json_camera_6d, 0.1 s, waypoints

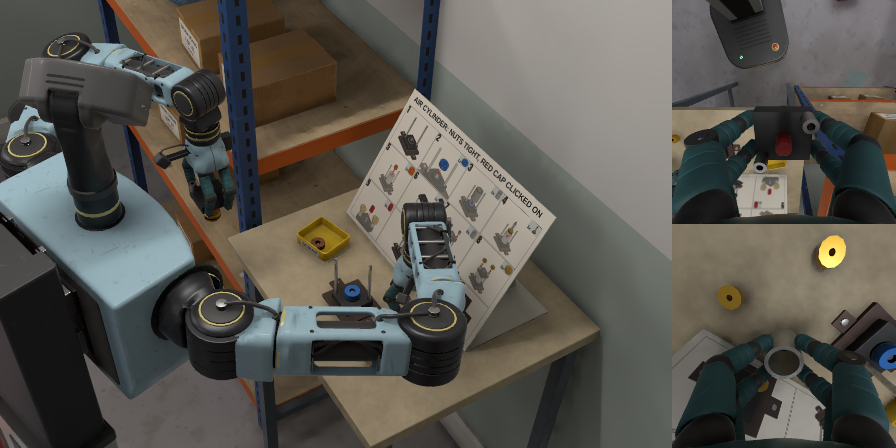R 142 156 1583, -1 72 69, -92 -28 28, 21, tips 19 -18 131, 19 19 131, -19 19 131, -19 -20 131. L -227 -53 1582, -1 72 69, -50 -60 62, 52, tips 19 33 131, 19 -35 131, -19 -35 131, -19 34 131. Base. Camera 1255, 1 -72 -69
{"right": {"position": [0.142, 0.156, 1.583], "rotation": [-0.390, 0.637, -0.665, -0.921, -0.276, 0.276], "gripper": 0.021, "thumb": [0.019, -0.018, 0.131], "index": [0.019, 0.019, 0.131], "middle": [-0.019, 0.019, 0.131], "ring": [-0.019, -0.020, 0.131]}, "left": {"position": [-0.227, -0.053, 1.582], "rotation": [-0.867, 0.338, -0.366, -0.499, -0.602, 0.624], "gripper": 0.052, "thumb": [0.019, 0.033, 0.131], "index": [0.019, -0.035, 0.131], "middle": [-0.019, -0.035, 0.131], "ring": [-0.019, 0.034, 0.131]}, "base": [0.000, 0.000, 0.000]}

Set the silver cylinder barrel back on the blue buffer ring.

{"right": {"position": [0.142, 0.155, 1.582], "rotation": [-0.390, 0.637, -0.665, -0.921, -0.276, 0.276], "gripper": 0.005, "thumb": [0.019, -0.015, 0.130], "index": [0.019, 0.015, 0.130], "middle": [-0.019, 0.015, 0.130], "ring": [-0.019, -0.016, 0.129]}, "left": {"position": [-0.228, -0.053, 1.582], "rotation": [-0.867, 0.338, -0.367, -0.499, -0.603, 0.623], "gripper": 0.037, "thumb": [0.019, 0.018, 0.128], "index": [0.019, -0.010, 0.125], "middle": [-0.019, -0.009, 0.125], "ring": [-0.019, 0.010, 0.125]}, "base": [0.000, 0.000, 0.000]}
